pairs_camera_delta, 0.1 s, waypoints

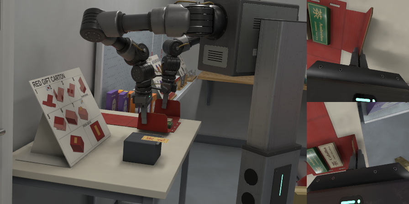R 53 19 2210, -14 97 22, 22 -18 96, 2. L -37 77 1904, 3 95 32, -23 32 -92, 2. Base. Camera 506, 7 -98 -20

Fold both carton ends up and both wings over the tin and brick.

R: position x=+1 y=-14 z=-8 rotation rx=-6.6 ry=-1.0 rz=+1.6 grip=-2 | L: position x=+1 y=-15 z=-3 rotation rx=-1.9 ry=-0.3 rz=+0.5 grip=-2 | base forward=+1 left=+0 turn_left=+0.0
